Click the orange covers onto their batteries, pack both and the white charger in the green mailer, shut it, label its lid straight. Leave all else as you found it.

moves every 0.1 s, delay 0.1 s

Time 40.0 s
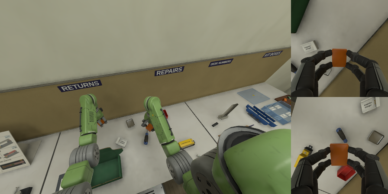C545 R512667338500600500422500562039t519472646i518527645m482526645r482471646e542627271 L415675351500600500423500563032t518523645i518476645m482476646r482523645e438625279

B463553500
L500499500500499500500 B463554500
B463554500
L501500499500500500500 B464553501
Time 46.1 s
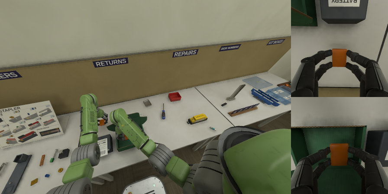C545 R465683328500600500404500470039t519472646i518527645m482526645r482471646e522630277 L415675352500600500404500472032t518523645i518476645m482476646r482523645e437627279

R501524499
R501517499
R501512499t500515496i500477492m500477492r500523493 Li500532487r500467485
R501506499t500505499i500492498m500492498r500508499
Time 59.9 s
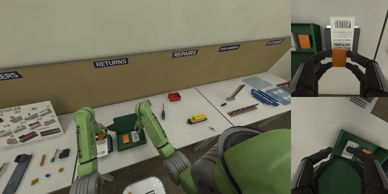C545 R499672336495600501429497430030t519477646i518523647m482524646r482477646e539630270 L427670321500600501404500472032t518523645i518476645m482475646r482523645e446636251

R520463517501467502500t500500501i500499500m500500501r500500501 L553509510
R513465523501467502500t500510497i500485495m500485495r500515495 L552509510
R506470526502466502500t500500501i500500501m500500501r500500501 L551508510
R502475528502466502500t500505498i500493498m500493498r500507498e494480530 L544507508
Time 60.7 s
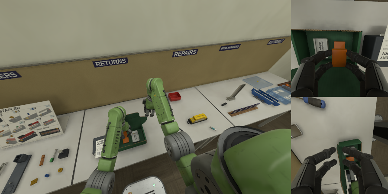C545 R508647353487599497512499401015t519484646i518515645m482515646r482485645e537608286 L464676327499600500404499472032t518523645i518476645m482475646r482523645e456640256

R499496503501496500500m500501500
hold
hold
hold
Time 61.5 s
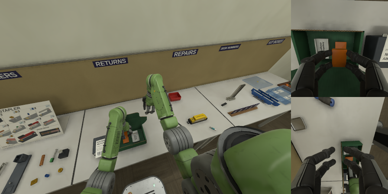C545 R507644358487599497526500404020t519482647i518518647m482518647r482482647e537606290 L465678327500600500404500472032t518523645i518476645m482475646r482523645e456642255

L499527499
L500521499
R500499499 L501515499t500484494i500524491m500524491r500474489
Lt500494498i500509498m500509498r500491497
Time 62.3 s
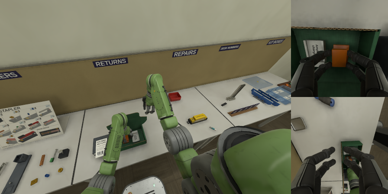C545 R507644358487599497526500404020t519482647i518518647m482518647r482482647e537606290 L465691328500600501404500471036t518525646i518473646m482473646r482525645e456646253

Li500499500m500499500r500501500
Li500499500r500501500
hold
Lr500501500
Lt500501500i500499500m500499500r500502500
Lt500502501r500502501
Li500499501m500499500r500502501
L499499499i500499501m500499500r500502501
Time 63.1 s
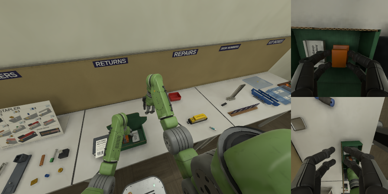C545 R507644358487599497526500404020t519482647i518518647m482518647r482482647e537606290 L465691328500600501404500471041t518528646i518472646m482472646r482528646e456646252

Lt500501500
hold
hold
R494509495 L500488499
R488517491500499500500 L499476499500501500500t500498500i500503500m500502500r500497500
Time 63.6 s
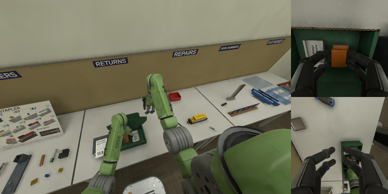C545 R507644358487599497526500404020t519482647i518518647m482518647r482482647e537606290 L464691328500600501404500471043t518530646i518471647m482471646r482529647e456646252

R488519490 L497464498500502500500t500492500i500509500m500508500r500492500
R490515492 L493458497500506500500t500498499i500504499m500504499r500496499
R494510495 L486459496501516499500t500487496i500519494m500518495r500482494
R496505496 L480463495502526499500t500497500i500504500m500502500r500497500
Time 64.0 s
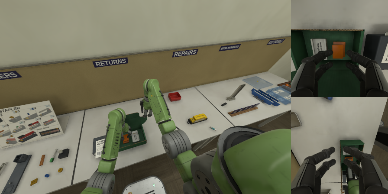C545 R503651355487599496527500404020t519482647i518518647m482518647r482482647e536611287 L463677327500600501403500475033t518525646i518476647m482476646r482524646e456642254

L476466494502531499500i500502501m500502501r500498501
L474467493502533499500t500500502m500498503r500503503
R500500499 L474468495503533499500t500494498i500509497m500509497r500491497
L476471497503532499500t500482493i500526488m500526489r500475489
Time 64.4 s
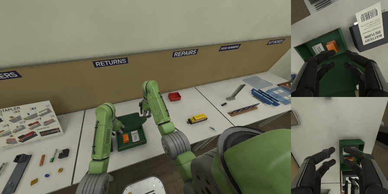C545 R502653354487599496527500404020t519482647i518518647m482518647r482482647e535612287 L453663325503600504402503518023t518521646i518482646m482480646r482519646e452631252

L479476500503532499500t500500501i500501500m500501500r500499500
L481480503503532499500i500490504m500491504r500509504
L483485507503532499500
L484491510503532499500
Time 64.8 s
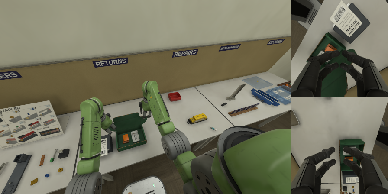C545 R502653355487599496527500404020t519482647i518518647m482518647r482482647e535612287 L445653325507600506418503556004t518513644i518493642m482491643r482509643e449621252

L487498515503531499500
L490503519503529500500
L495505516502522500500
L498504511502514500500
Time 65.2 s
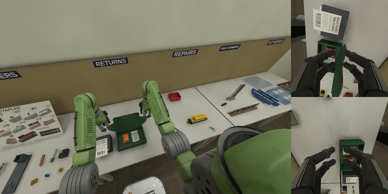C545 R502653355487599496527500404020t519482647i518518647m482518647r482482647e536612287 L438651332512599505457501590021t518518647i518482646m482482647r482518646e446616258

L499503506502507500500
L500501502501503500500
hold
hold
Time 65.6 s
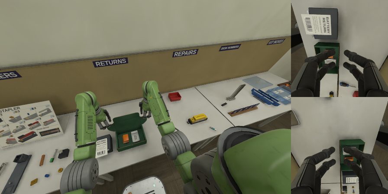C545 R502653354487599496527500404020t519482647i518518647m482518647r482482647e536612287 L438653335513599504470500595021t518519647i518482646m482482647r482518647e445615261

hold
R500505499 L502506499500501500500
R500511498 L503511499501502500500
R499514497500499500500 L503513499
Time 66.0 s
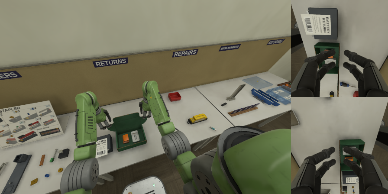C545 R502653354487599497527500404020t519482647i518518647m482518647r482482647e536613287 L438653335513599504470500595021t518519647i518482646m482482647r482518647e445616261

R498513498 L502513499500501500500
R499512498 L502513499
R499510499t500503500i500497500m500497500r500503500 L502510500t500497500i500503500m500503500r500497500
R499506499t500505500i500495500m500495500r500505500 L501506500t500495500i500505500m500505500r500495500
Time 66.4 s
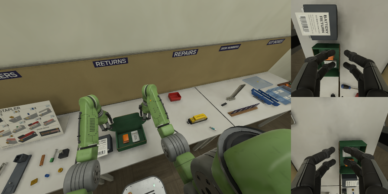C545 R501659354487599496528500404020t519482647i518518647m482518647r482482647e536616286 L439660335513599504472500596021t518519647i518482647m482482647r482518647e446620260

R500501499 Lt500495500
Rt500505500i500495500m500495500r500505500 Lt500495500i500505500m500505500r500495500
Rt500505500i500495500m500495500r500505500 Lt500495500i500505500m500505500r500495500
Rt500505500i500495500m500495500r500505500 Lt500495500i500505500m500505500r500495500
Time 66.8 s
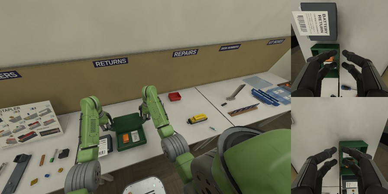C545 R501661354487599496528500404012t519486647i518514647m482514647r482486647e536617286 L439661336513599504472500596012t518514647i518486647m482486647r482514647e446621260

Rt500505500i500495500m500495500r500505500 Lt500495500i500505500m500505500r500495500
Rt500505500i500495500m500495500r500505500 Lt500495500i500505500m500505500r500495500
R500499499500501500500t499500500i500495500m500495500r500505500 L501499499500499500500t500496500i500502500m500505500r500495500
R501500497500505500500t500505497i500491496m500492496r500508496 L501499497500495500500t500495497i500508496m500508496r500492496
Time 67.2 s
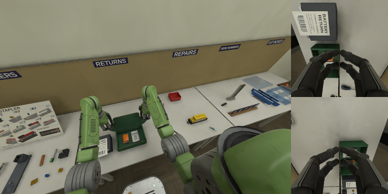C545 R501661354487599496528500404000t519492647i518509647m482509647r482492647e536617286 L439661336513599504472500596001t518508647i518491647m482491647r482508647e446621260

R501500496500511500500t500512494i500483491m500484491r500516491 L502500496500489500500t500489494i500517491m500517491r500485492
R501500494500518500500t500517491i500479487m500478487r500522487 L503500494500482500500t500484491i500524487m500523487r500478487
R501499492501523500500i500480488 L503499493500477500500i500522488r500479488
R501499491501525500500r500520489 L504499492500475500500t500485492i500521489r500480489
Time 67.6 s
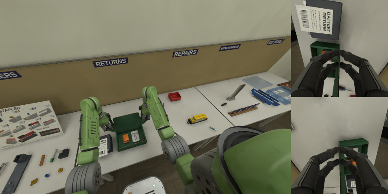C545 R501661353487599498513500401000t518492646i518506646m482507646r482494646e536619284 L439661334512599506457500590000t518507646i518493646m482493646r482506646e446623258

R500499491500525501500i500481489 L505499493501474500500
R499500491500525501500 L506499493501474500500i500520489
R498500490501526501500 L506500493502474500500
R498500490502526501500 L507500492503475499500
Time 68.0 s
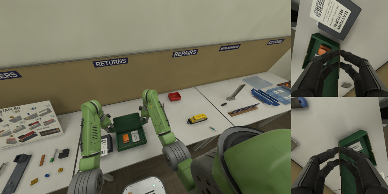C545 R501661350486599504476501403000t518493646i518506646m482507646r482494646e537624279 L441661332509599511427499568000t518507646i518493646m482493646r482506646e448627254

R497500490502525502500 L508500492503475499500
R496500490502525502500 L508500493502474499500
R496500490502526502500 L508500495503474499500
R496501491503526503500 L509501495504475499500
